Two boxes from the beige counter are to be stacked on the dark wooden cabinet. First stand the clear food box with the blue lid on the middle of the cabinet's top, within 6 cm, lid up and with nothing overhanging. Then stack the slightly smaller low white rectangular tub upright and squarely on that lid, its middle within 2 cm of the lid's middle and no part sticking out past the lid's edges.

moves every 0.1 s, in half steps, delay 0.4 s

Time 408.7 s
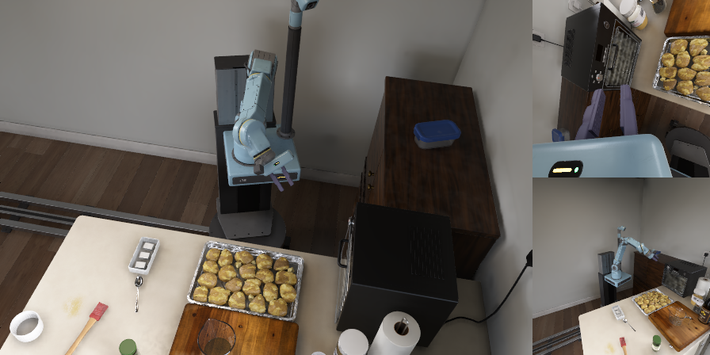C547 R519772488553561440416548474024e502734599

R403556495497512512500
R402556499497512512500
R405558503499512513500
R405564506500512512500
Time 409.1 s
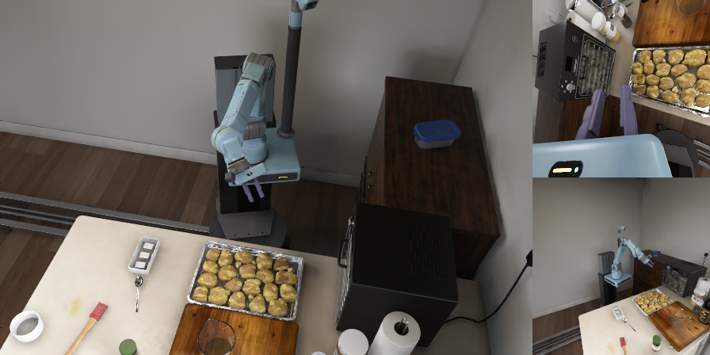C547 R496781484541563434410538481024e499735595

R409564508500512512500
R408566512500512512500
R410566513500512512500
R412568514500510512500
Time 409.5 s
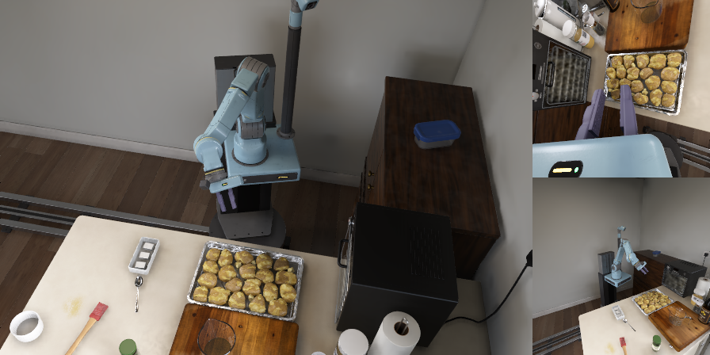C547 R474794484528565430405529489024e494737590

R411570516500510512500
R412568517500512512500
R414570518501512510500
R411572519503510511500
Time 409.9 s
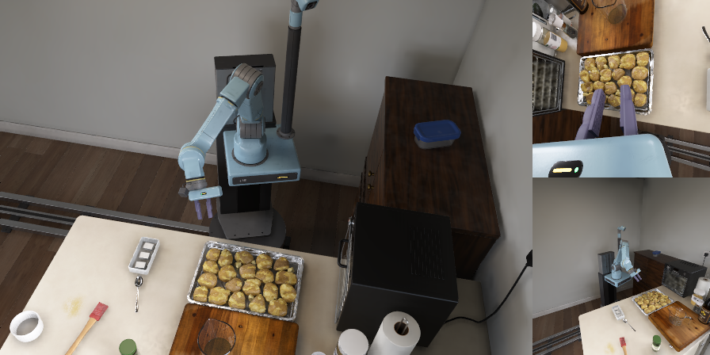C547 R454808486517567428402521497024e489740584

R411574519502510513500
R417574522500512512500
R421574522501512510500
R428570522502510508500
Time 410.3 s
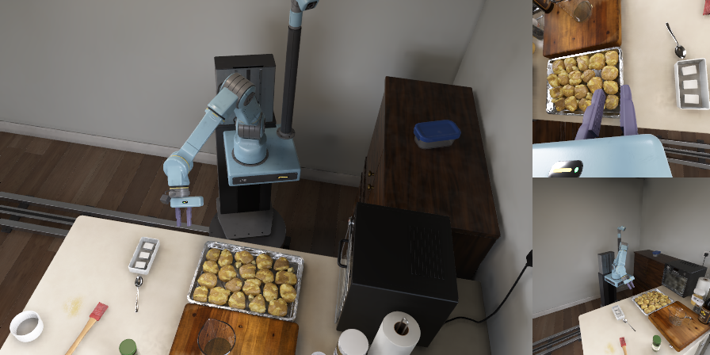C547 R435824490505568427401513505024e481745576

R439560519502506508500
R460542516501504505500
R475528510501504503500
R490514505
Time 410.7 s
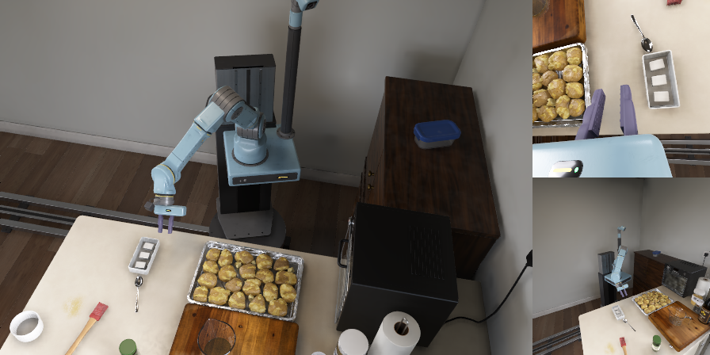C547 R417840495494569428401504513024e472754568

hold
R500500500
hold
hold
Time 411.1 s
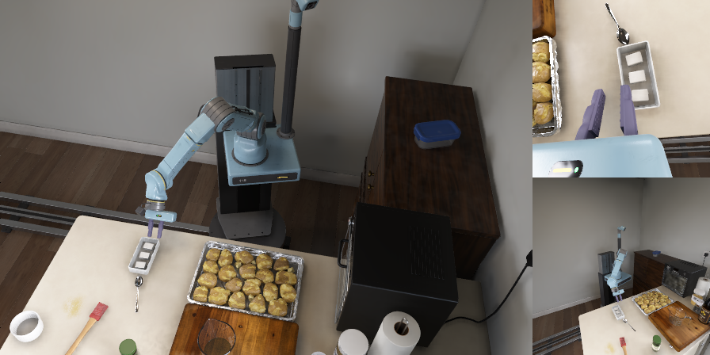C547 R407849498489570429401501516024e466760563

hold
R501508491
R501518482
R502532471
R501542463
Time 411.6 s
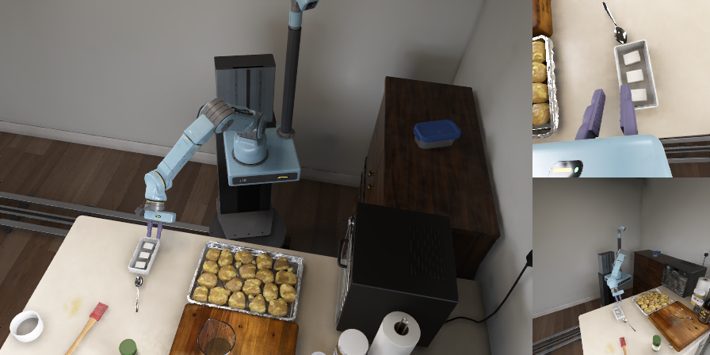C547 R406851498488570429401500517024e466760563

R502550466
R501550475
R498542487
R499536495500502500497
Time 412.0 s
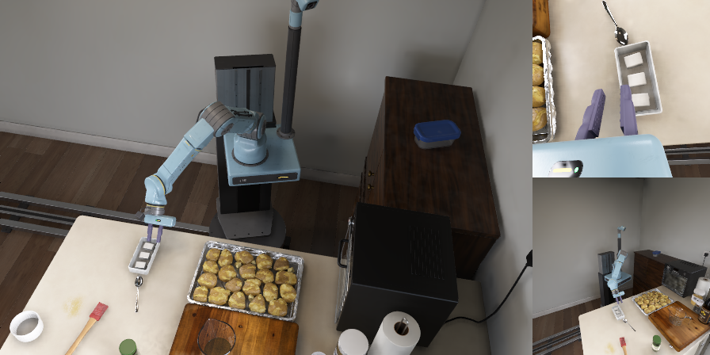C547 R406854495488570429401500517024e466764560

R498528499
R500520500
R502510501
R504504500
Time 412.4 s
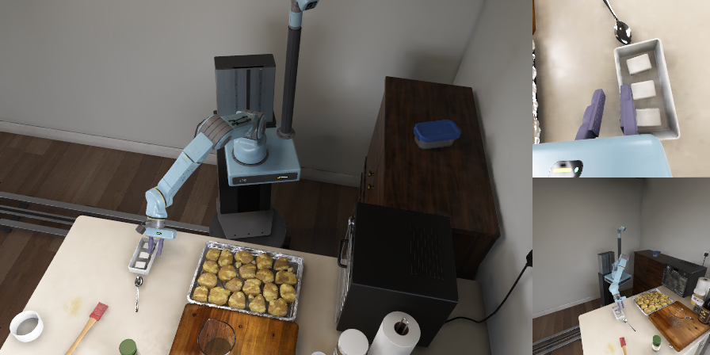C547 R407865489488570429401500517024e464772553

hold
R500500500500500500497
hold
R500500500500500500480
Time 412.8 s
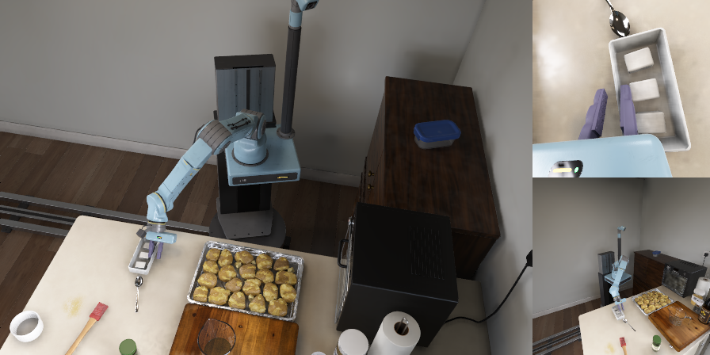C547 R407869489487570429402500518021e464775551

hold
hold
hold
hold
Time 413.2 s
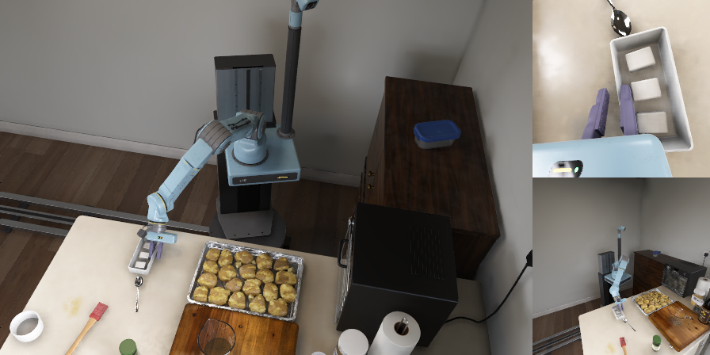C547 R407869489487570429402500518018e464775551

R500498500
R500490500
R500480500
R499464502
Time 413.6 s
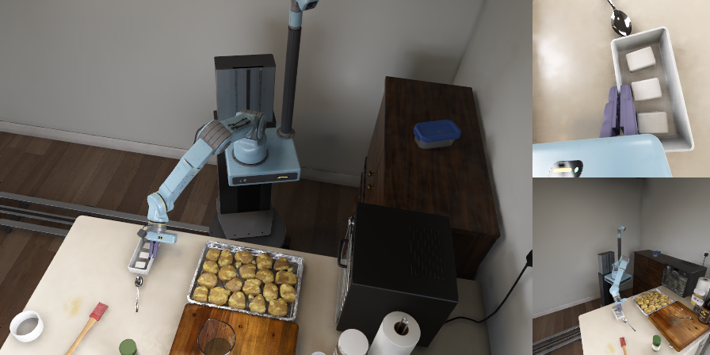C547 R407869489487570429402500518002e464775551

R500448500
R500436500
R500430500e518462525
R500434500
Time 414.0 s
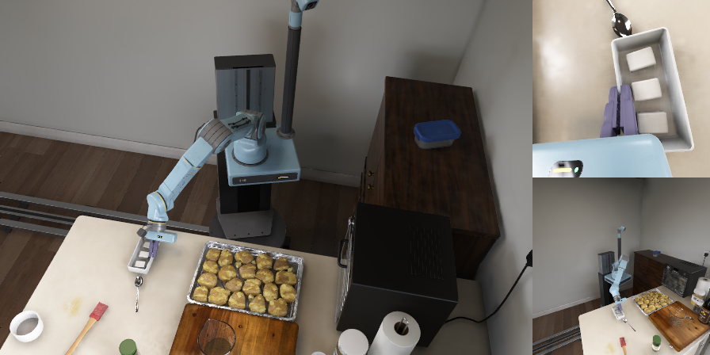C547 R407867489488570429402500518002e464774552

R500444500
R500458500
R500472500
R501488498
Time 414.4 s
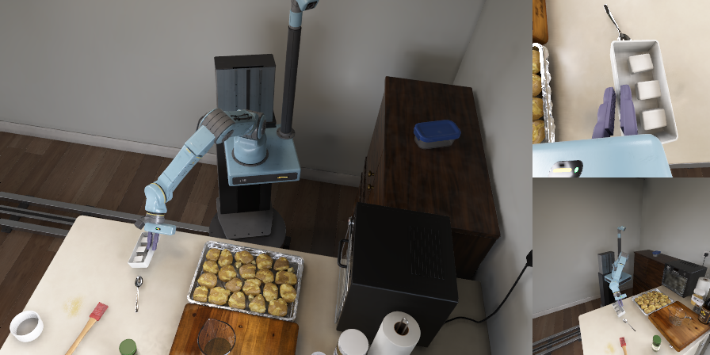C547 R407854489487570429402500518009e467766557

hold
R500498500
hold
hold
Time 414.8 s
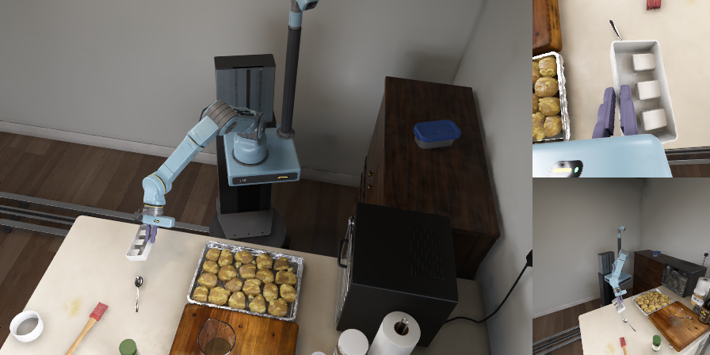C547 R407845489487570429402500518009e469761561

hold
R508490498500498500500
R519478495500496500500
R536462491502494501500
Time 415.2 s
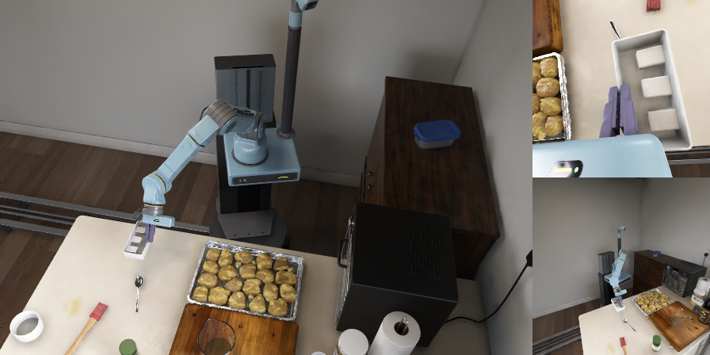C547 R407844489487570429402500518002e469761561

R550452491502494501500
R570440489500492500500
R579436490500488500500
R583436490500488500500
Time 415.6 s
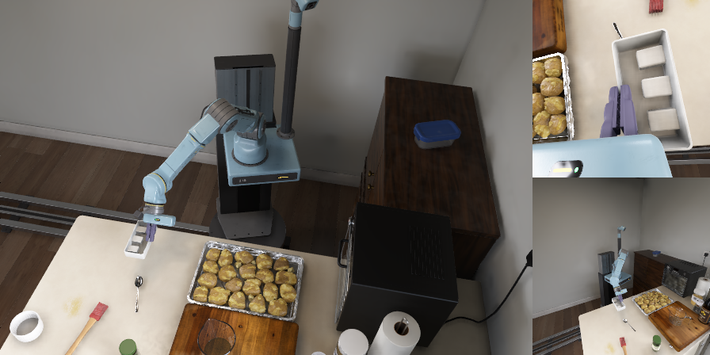C547 R409842488488569429401500516002e470759562

R588436490500488500500
R591438492500488500500
R590442494500488500500
R590444494500486500500
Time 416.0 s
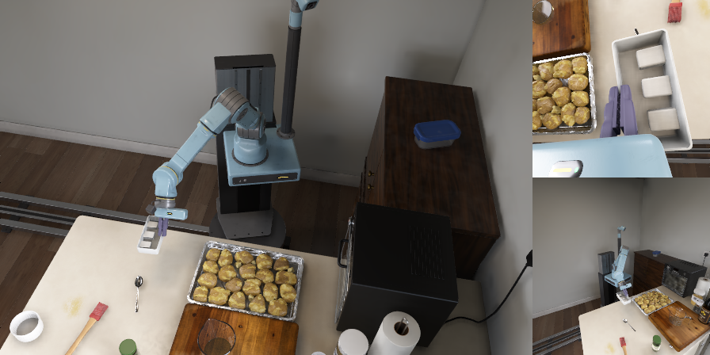C547 R423830486493570429400500510002e479752568

R593442493500486500500
R595442494500486500500
R595446497500486500500
R595448497500486500500
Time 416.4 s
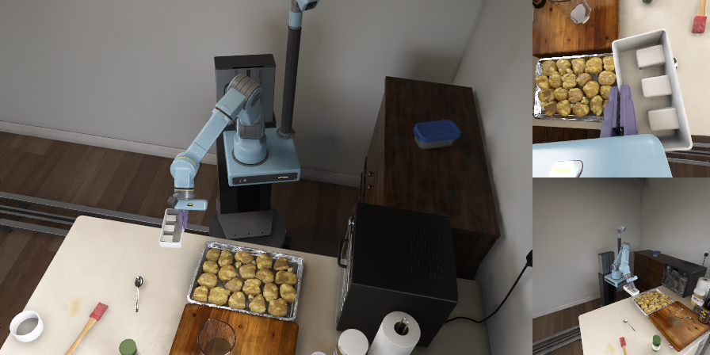C547 R443816484499570428400500501002e489744578

R597448498500486500500
R597452503500486500500
R600454505500484500500
R598456508500484500500
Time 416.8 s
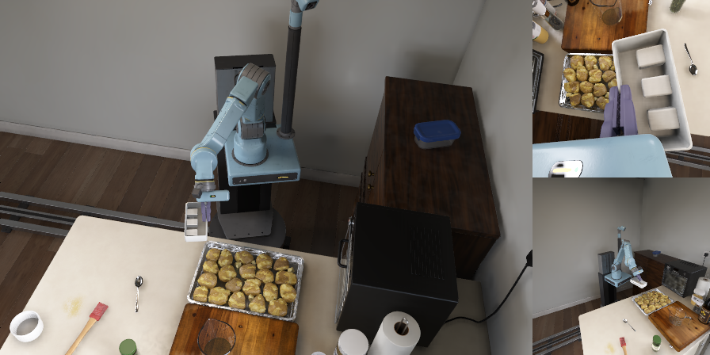C547 R463804483507570429400500490002e497739586

R601458510500482500500
R604460514500482500500
R604464514500482500500
R600466516500482500500
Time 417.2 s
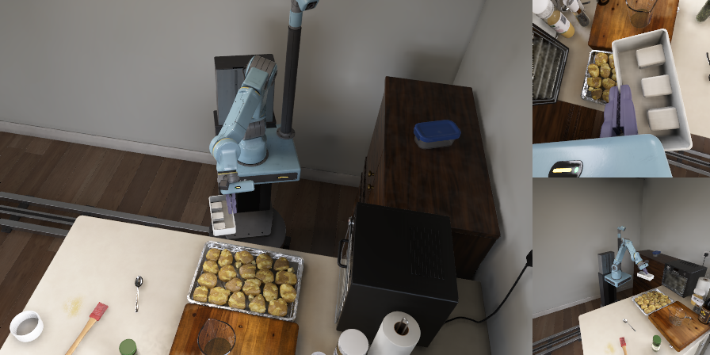C547 R484793483515570430402500480002e503736594

R602468520500482500500
R605470524500480500500
R605474524500480500500
R604476526500480500500
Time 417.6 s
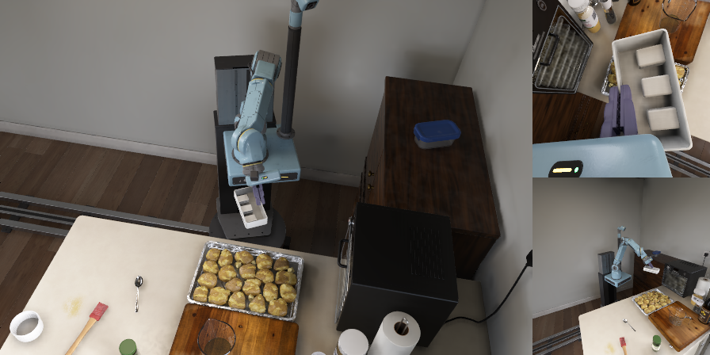C547 R507785486524570432406500467002e507734600

R603478530500480500500
R604480533498478499500
R603484535498478499500
R603486539500478500500
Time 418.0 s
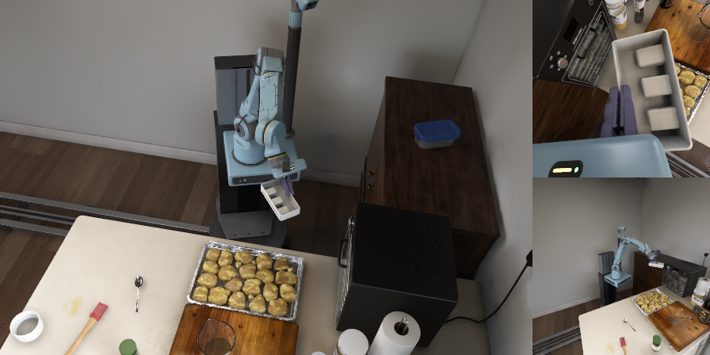C547 R530778491533570436411500454002e510733604

R600486540500478500500
R601488542500478500500
R600488547500478500500
R598492550500478500500
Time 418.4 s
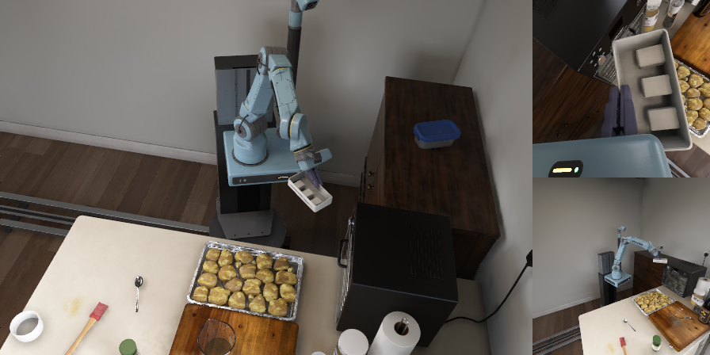C547 R552774498543569442420500440002e513733607

R598492550500476500500
R595496551500478500500
R593496554500478500500e531508507
R594496562498476499500e533508508
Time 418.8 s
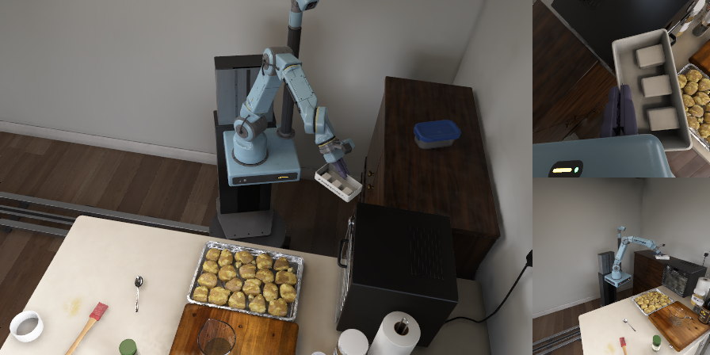C547 R574771507552569450431500428002e517734608

R590500560501476498500
R587500560501478498500
R591502565500476500500
R588502567500476500500
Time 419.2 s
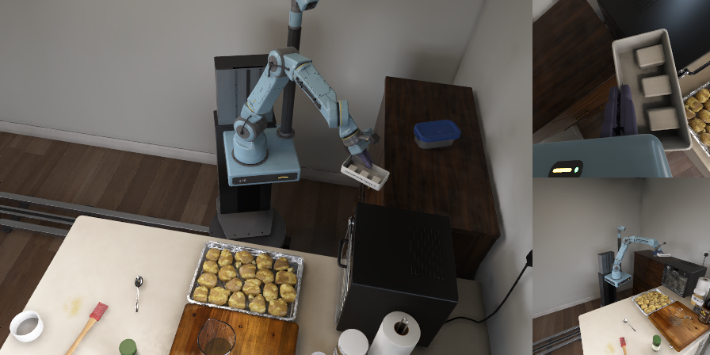C547 R596770519560570460444500417002e524735609

R585504568500476500500
R584506570498476499500
R583506572498476499500
R581506570500478500500
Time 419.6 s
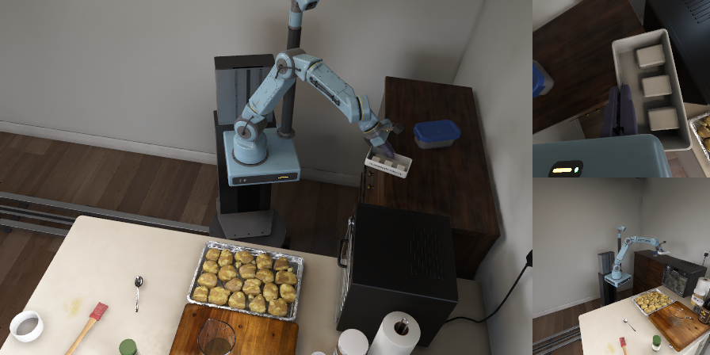C547 R616770532566570471460500408002e530738610

R582508573501476498500
R580510572501476498500
R579510574500476500500
R576512575500478500500
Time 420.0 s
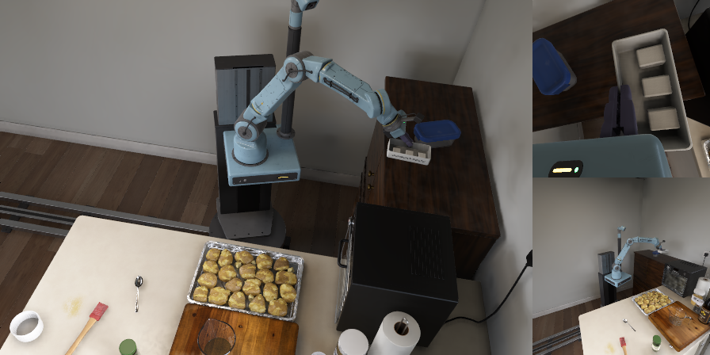C547 R634772547570569483477500403002e538741611

R577512577500478500500
R573514577498478499500
R570516578499478497500
R561518572501480498500
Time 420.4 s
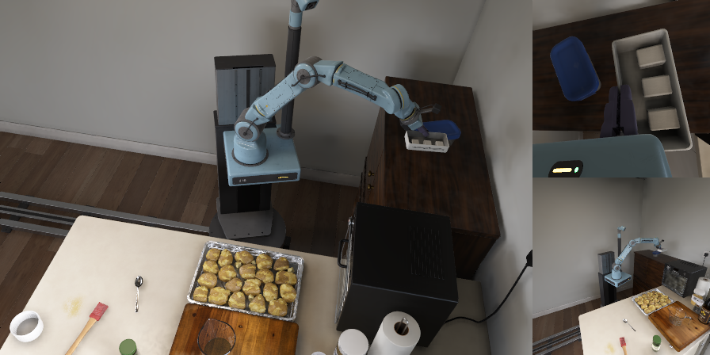C547 R652774563572569496495500400002e548747610

R548516560500484500500
R535512547500488500500
R522508532500492500500
R509504512
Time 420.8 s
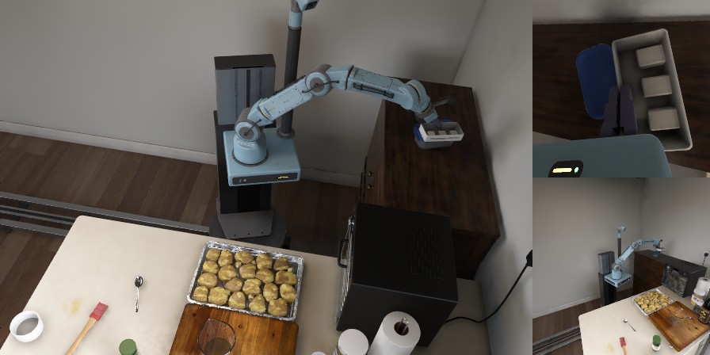C547 R669777581572569508512500401002e560756611

R501500503501498498500
hold
hold
R499502509
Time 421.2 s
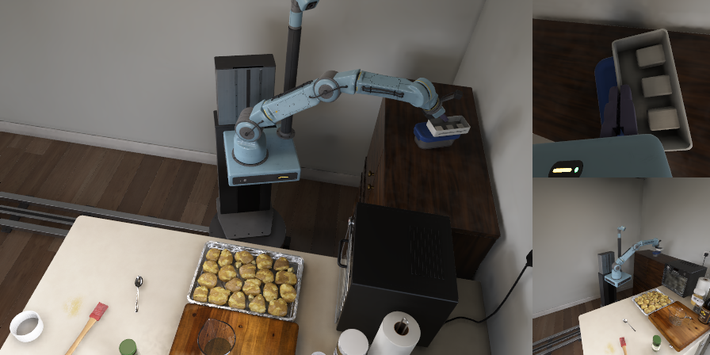C547 R677780591570569515521500402002e567763612

R496506518
R491512530498500499500
R489516538
R489520538
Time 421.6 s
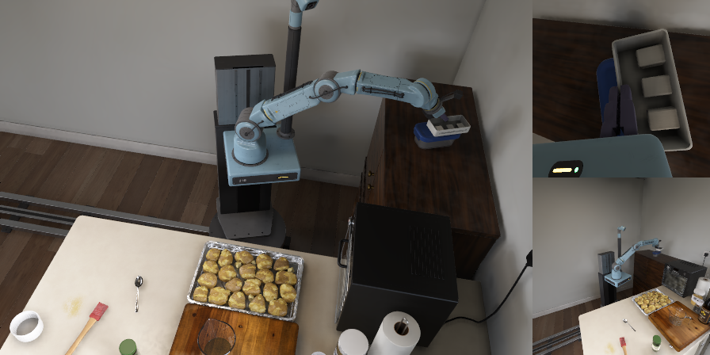C547 R677780592571569516522501402002e567763612

R489522533
R493524519
R498524508
R500520500
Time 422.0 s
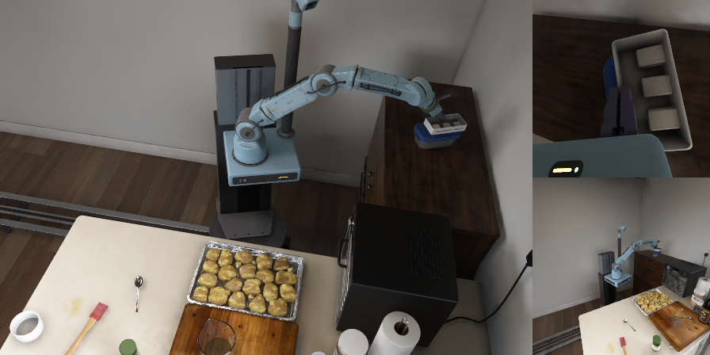C547 R676783597571569516522500402002e563758617

R500514500
R500506500
hold
hold
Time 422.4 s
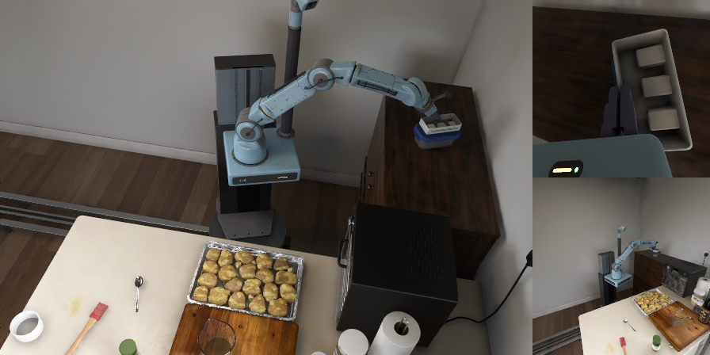C547 R674788602571569516522500402002e561755620

R500502500500500500514
hold
hold
hold
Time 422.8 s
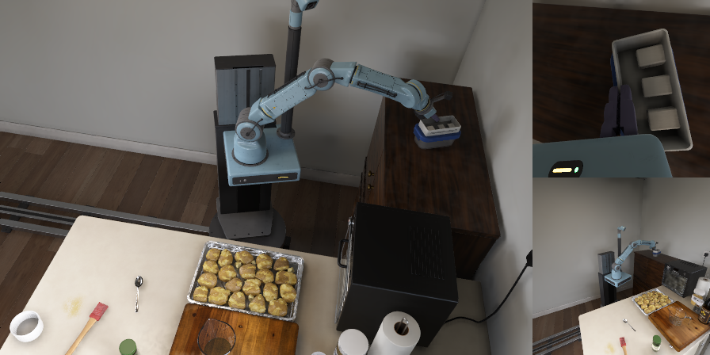C547 R674790602571569515522499402002e561755620

R501494498500500500503
R499486497
R498472496500500500508
R493458496
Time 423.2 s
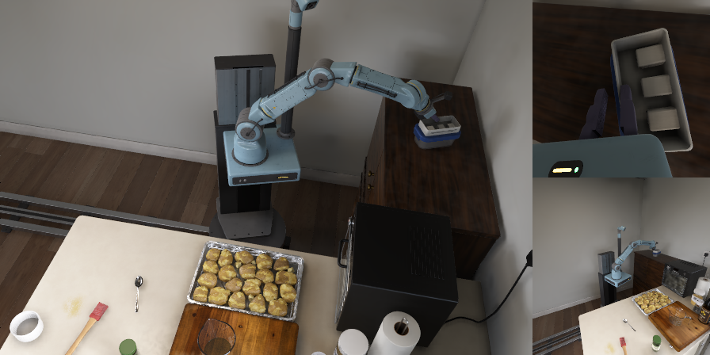C547 R674790602571569515522499402020e561755620

R484446495500500500515
R471434494
R454428491500500500521
R440430487
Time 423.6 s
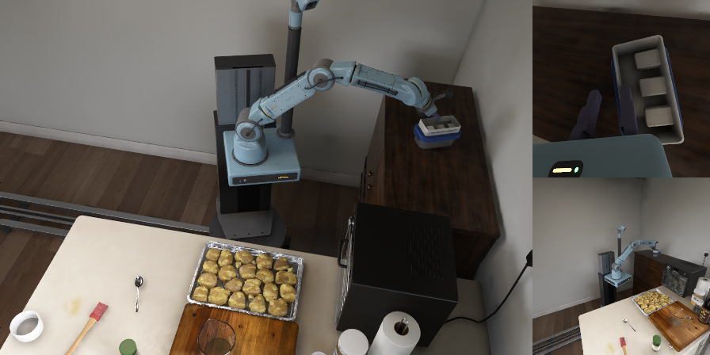C547 R674785602571569515522499402031e561755620

R434440486500500500518
R434452486
R445468487500500500507
R461480490
